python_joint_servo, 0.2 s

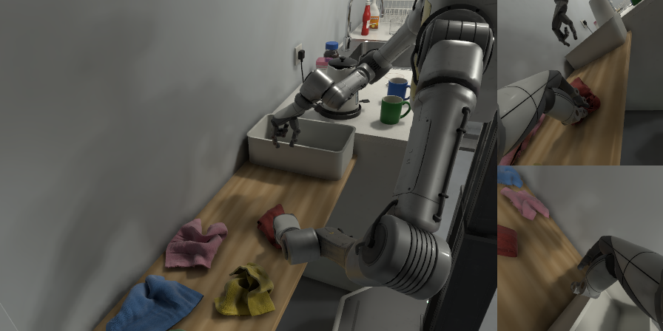R joints 29 39 -66 124 9 -76 62, 500 -79 163, 0 0 -100, 94 35 0, 17, tips 15 28 134, 16 75 136, 7 47 80, -11 44 71. L joints 4 60 -64 108 33 3 -1, 395 225 23, 20 -32 -93, -49 78 -38, 0, tips 17 -43 134, 27 -55 136, 5 -54 135, -11 -52 132. Torso joints 926. Camera 139 1014 818, 35 -77 -54, -92 -38 -6
right.servo_j([0.503, 0.683, -1.154, 2.165, 0.162, -1.327, 1.081])
right.gripper.move(0.017)
right.move_thumb(0.015, 0.028, 0.134)
right.move_index(0.016, 0.075, 0.136)
right.move_middle(0.007, 0.047, 0.080)
right.move_ring(-0.011, 0.044, 0.071)
left.servo_j([0.065, 1.050, -1.114, 1.883, 0.571, 0.056, -0.018])
left.gripper.move(0.000)
left.move_thumb(0.017, -0.043, 0.134)
left.move_index(0.027, -0.055, 0.136)
left.move_middle(0.005, -0.054, 0.135)
left.move_ring(-0.011, -0.052, 0.132)
torso.move(0.926)

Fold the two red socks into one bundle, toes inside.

right.gripper.move(0.018)
left.servo_j([0.069, 1.041, -1.111, 1.883, 0.570, 0.046, -0.017])
left.move_thumb(0.022, -0.076, 0.118)
left.move_index(0.020, -0.035, 0.126)
left.move_middle(0.005, -0.045, 0.130)
